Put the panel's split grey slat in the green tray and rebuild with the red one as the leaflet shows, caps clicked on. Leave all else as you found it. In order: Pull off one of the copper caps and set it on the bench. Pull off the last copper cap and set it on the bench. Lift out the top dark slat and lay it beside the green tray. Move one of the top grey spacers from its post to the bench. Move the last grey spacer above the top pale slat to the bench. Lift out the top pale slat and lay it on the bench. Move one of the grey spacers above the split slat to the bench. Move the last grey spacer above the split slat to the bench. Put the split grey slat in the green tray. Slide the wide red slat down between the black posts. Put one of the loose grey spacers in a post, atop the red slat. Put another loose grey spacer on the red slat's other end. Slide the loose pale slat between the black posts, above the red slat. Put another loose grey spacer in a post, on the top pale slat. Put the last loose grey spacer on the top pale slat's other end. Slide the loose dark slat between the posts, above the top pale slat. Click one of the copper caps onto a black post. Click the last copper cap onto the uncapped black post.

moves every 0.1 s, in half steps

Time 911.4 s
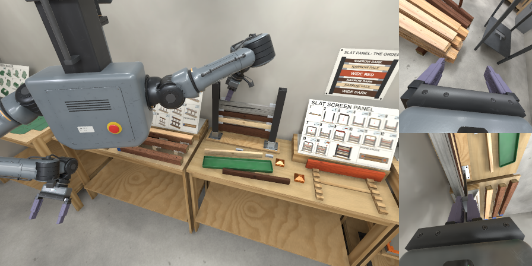C536 R535631521472595511465501406014e549545438 L342676364480559421403478508094e283608379

R485558431e506510448
R493578444e505512469
R502592463
R509600478
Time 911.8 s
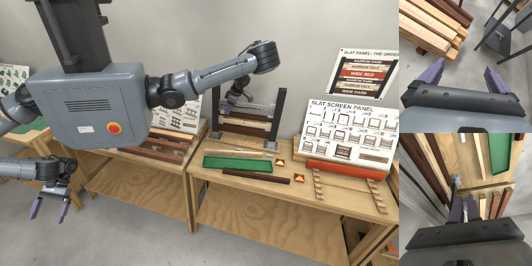C536 R533648507471595511466500406014e551549430 L342676364480559421403478508094e283608379

R512604486
R512604486
R514604486500500500500
R514602486
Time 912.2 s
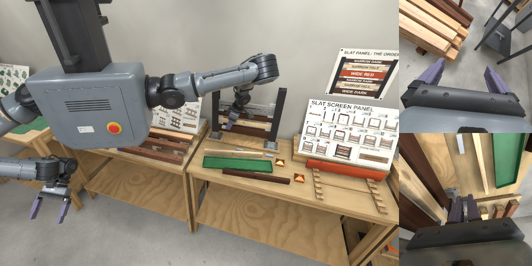C536 R535669504471595510466500406014e553561435 L342676364480559421403478508094e283608379

R512602486
R510602488
R509602491
R505594495
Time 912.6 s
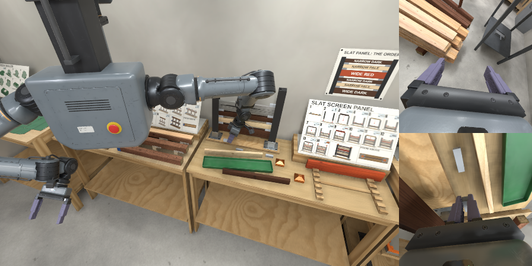C536 R538695501470595510466500406014e554577438 L342676364480559421403478508094e283608379

R502570498
R500542500500500498520
R502520500
hold
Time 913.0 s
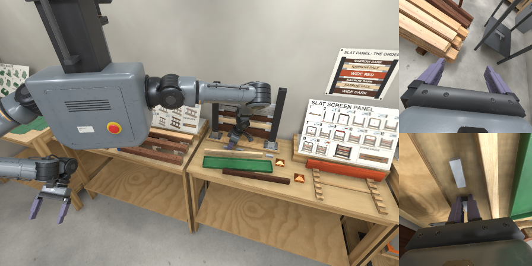C536 R538706500471595510466500406019e553587439 L342676364480559421403478508094e283608379

hold
hold
hold
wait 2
R500478500
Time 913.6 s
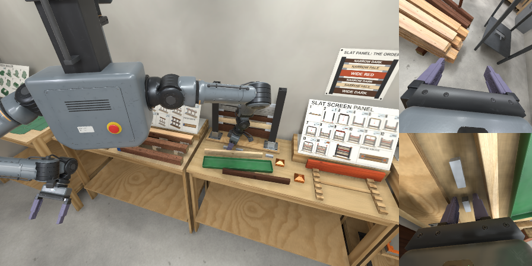C536 R538706500471595510466500406034e553587439 L342676364480559421403478508094e283608379

R502452500
R510424498500500498500
R519406493499500496500
R535400489497500492500
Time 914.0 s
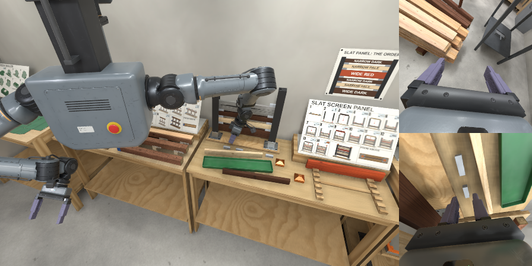C536 R540690500473596510466501406034e554572437 L342676364480559421403478508094e283608379

R548402485494500489500
R552404484494500487500
R554406482494500487500
R554406482494500487500
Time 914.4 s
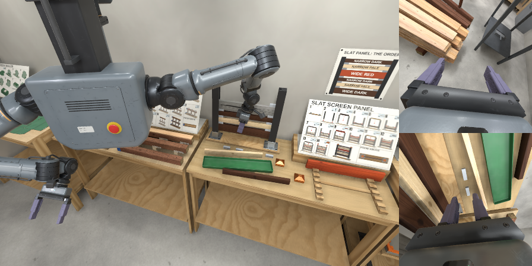C536 R553666495484599506465500406034e552552433 L342676364480559421403478508094e283608379

R556406481496500486500
R556408483494500487500
R557408487494500487500
R563412502494500487500
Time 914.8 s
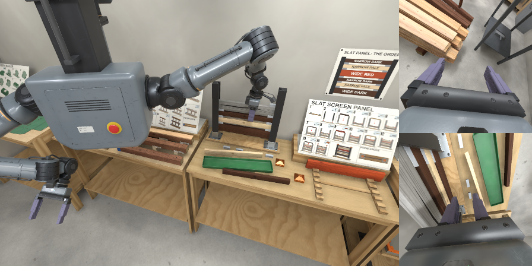C536 R566645492495600502465500406034e546538430 L342676364480559421403478508094e283608379

R571418517494500485500
R576430535494500485500
R578442547494500487500
R570456550494500489500
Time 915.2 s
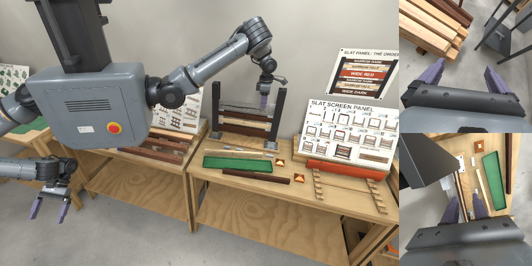C536 R581631499505600498465500406034e543533439 L342676364480559421403478508094e283608379

R562468545497500490500
R547498527499500492500
R529526508
R518538497
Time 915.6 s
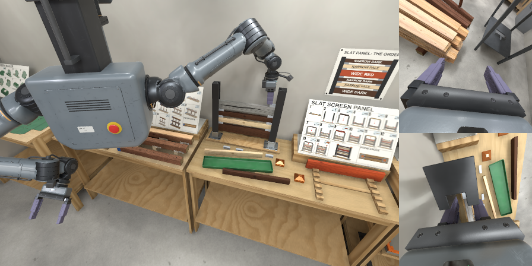C536 R591630506510599496465500406034e542535450 L342676364480559421403478508094e283608379

R510534497
R504520499
hold
R500500500
R500500500500500500466
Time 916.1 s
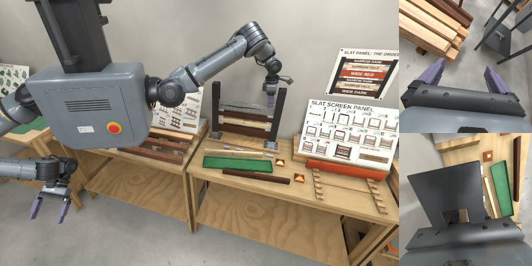C536 R593634505510599497465500406034e543537451 L342676364480559421403478508094e283608379

hold
R500500500
hold
hold
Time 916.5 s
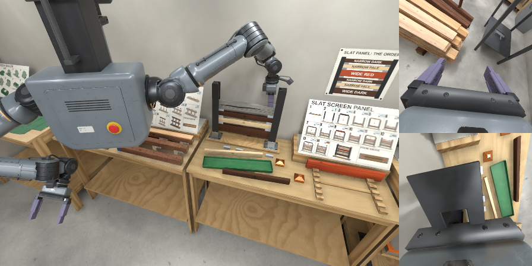C536 R593635505510599497465500406015e543538451 L342676364480559421403478508094e283608379

hold
hold
hold
R483494507
R467486509e489478496
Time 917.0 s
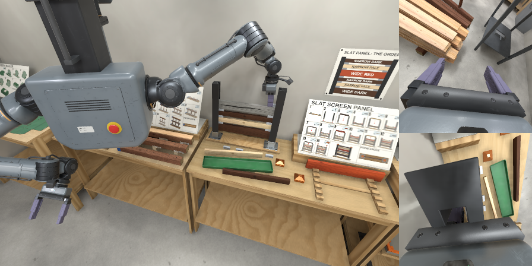C536 R592634505510599497465500406014e543537450 L342676364480559421403478508094e283608379

R463482496e491474481
R465486473
R477502443
R488522419
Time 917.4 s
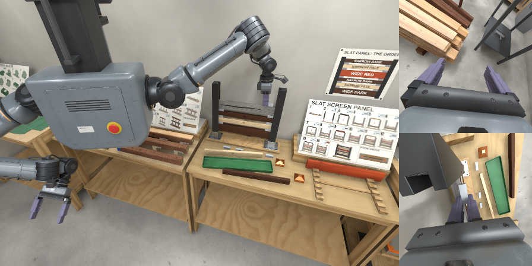C536 R584632500510599497465501406014e542532442 L342676364480559421403478508094e283608379

R496544410
R504558410
R514570419
R522582432
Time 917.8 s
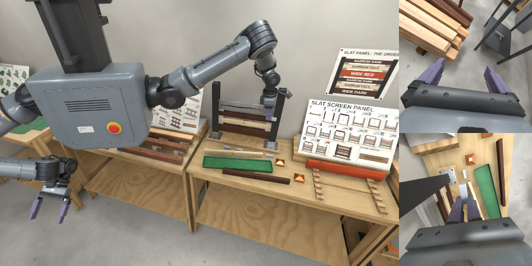C536 R585644481510599497465500406014e545535429 L342676364480559421403478508094e283608379

R525588439
R527588441
R528588443
R528588443
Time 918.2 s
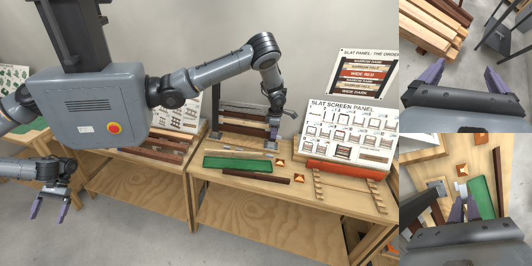C536 R591664467509600496465500406014e549543427 L342676364480559421403478508094e283608379

R527588441
R527588441
R527588441
R526590445
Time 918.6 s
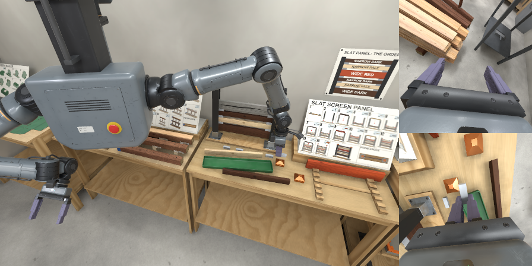C536 R598684454509600497465500406014e553555428 L342676364480559421403478508094e283608379

R518592461
R511592476
R504572489
R502546498500500498520
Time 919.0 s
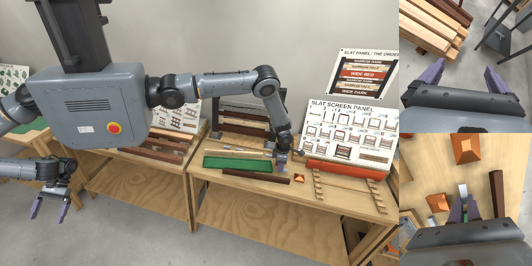C536 R600704448509600497465500406014e555571432 L342676364480559421403478508094e283608379

R502522500
R500506500
hold
hold
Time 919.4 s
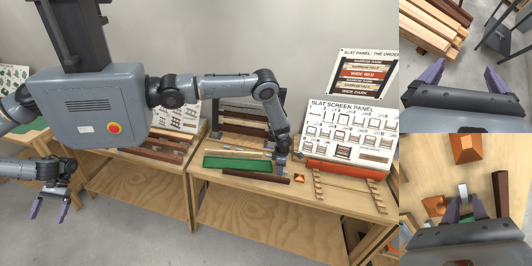C536 R600706448510599496465500406034e555573432 L342676364480559421403478508094e283608379

hold
hold
hold
R500480500
R500456502
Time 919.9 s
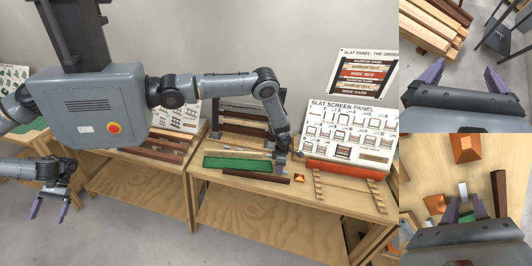C536 R600705448510599496465500406034e555572432 L341676364480559421403478508094e283608379

R497430509
R487412520500500502500
R475410534
R465418550501500504500
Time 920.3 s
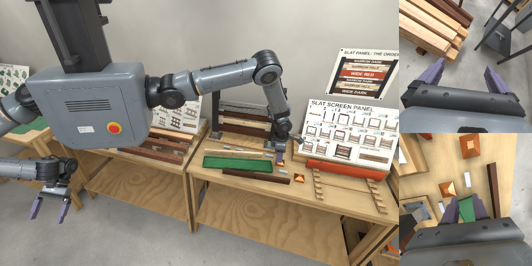C536 R596684454510599497465500406034e553556429 L342676364480559421403478508094e283608379

R458422557
R458422559501500504500
R458422559501500504500
R458422559501500504500
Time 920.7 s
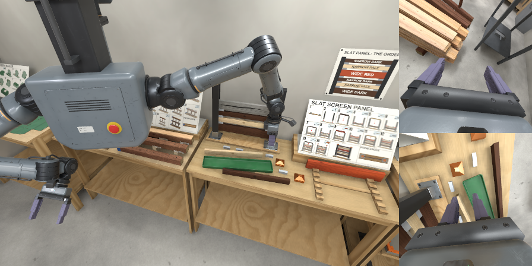C536 R587667467508600497465500406034e549544427 L342676364480559421403478508094e283608379

R458424557501500504500
R458424557501500504500
R458422559501500504500
R458424559501500504500
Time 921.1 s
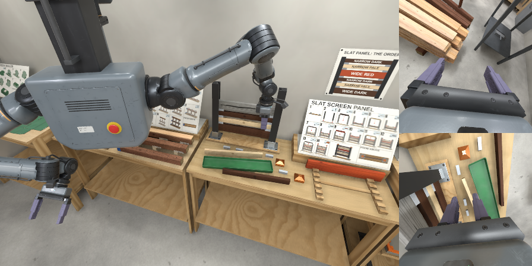C536 R579651478506600498466500406034e546536426 L342676364480559421403478508094e283608379

R459428563501500504500
R460434569501500504500e489480524
R461444579501500504500e494488537
R463456587501500504500e497500549
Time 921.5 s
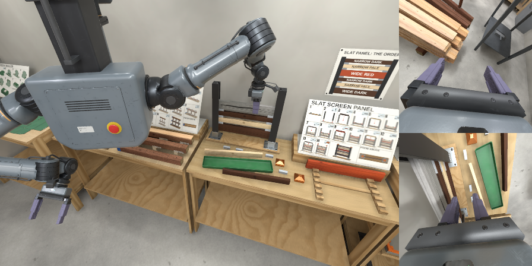C536 R569635496503600499466500406034e543532431 L342676364480559421403478508094e283608379

R464466593503500504500e497504561
R468476592503500504500
R473486577501500504500
R481498558
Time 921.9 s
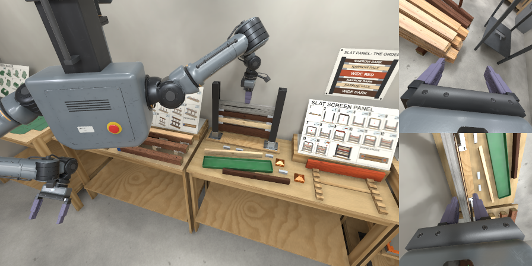C536 R562631514500600500465500406034e542533445 L342676364480559421403478508094e283608379

R489520532
R496542513
R500548502
R502540500
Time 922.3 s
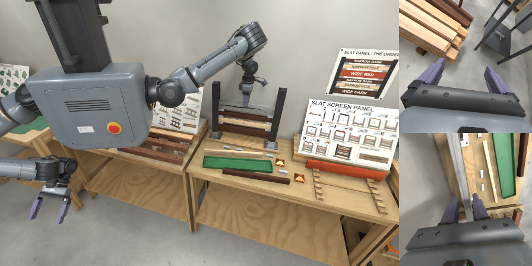C536 R561639517500600499465500406034e543537451 L342676364480559421403478508094e283608379

R500522500
R500506500
hold
R500500500500500500466
hold
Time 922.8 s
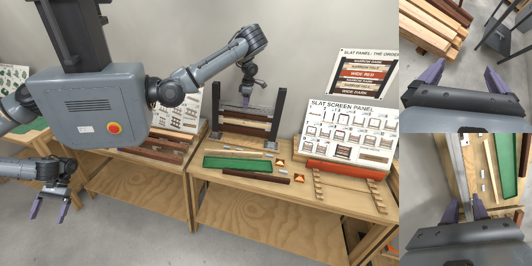C536 R561641517500600500466500406034e544539451 L342676364480559421403478508094e283608379

hold
hold
hold
hold
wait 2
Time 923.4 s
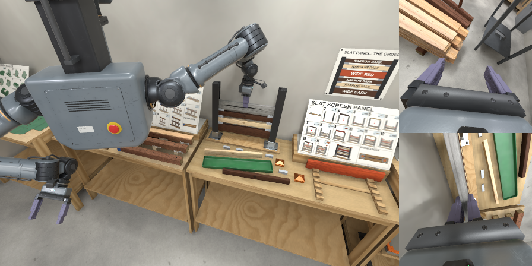C536 R561641517500600500465500406015e544539451 L342676364480559421403478508094e283608379

R500480500
R500458500
R502436502
R502422502
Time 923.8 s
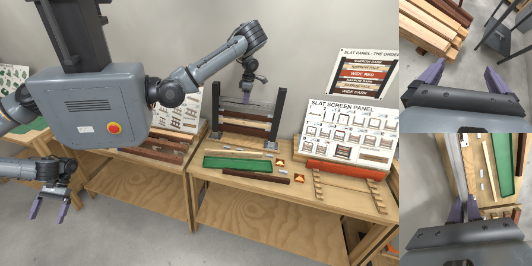C536 R561633517500600500465500406015e542535449 L342676364480559421403478508094e283608379

R500416502
R500414500
R500414500
R500414502
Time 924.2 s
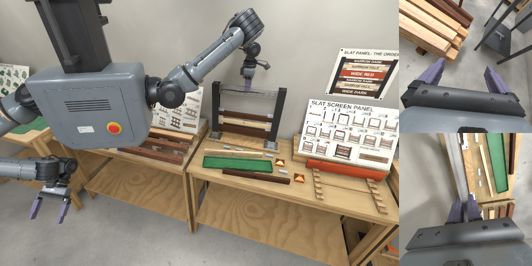C536 R561614517500600500465500406015e537526447 L342676364480559421403478508094e283608379

R500416502
R500420498
R496442486
R490470471
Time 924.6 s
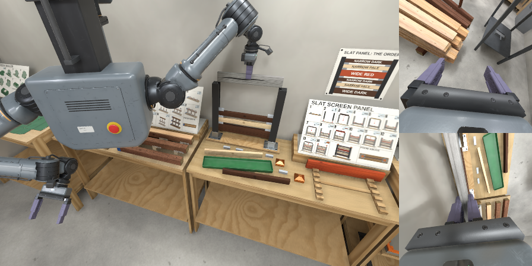C536 R561597516501600500466500406015e531518446 L342676364480559421403478508094e283608379

R480502446500498502500e507494440
R475526427500496502500
R474548423500494500500
R475564429500494500500
